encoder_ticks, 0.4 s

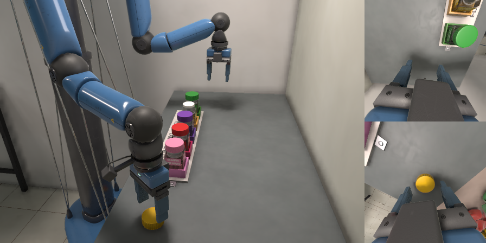R joints 15 13 75 0 -88 -84, 496 -327 50, 0 0 -100, 93 -36 0, 74. L joints 24 -5 115 0 -111 -100, 370 344 156, 0 -1 -100, -97 -25 0, 66. Torso joints 804. Base. Camera 830 -733 541, -46 77 -45, 86 50 -2
2219,2192,2905,2050,1046,1094,74,2323,1995,3356,2053,790,913,66,804,0,0,2048

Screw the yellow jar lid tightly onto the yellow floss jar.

2220,2192,2903,2050,1047,1094,74,2411,2022,3299,2046,824,1064,66,804,0,0,2048
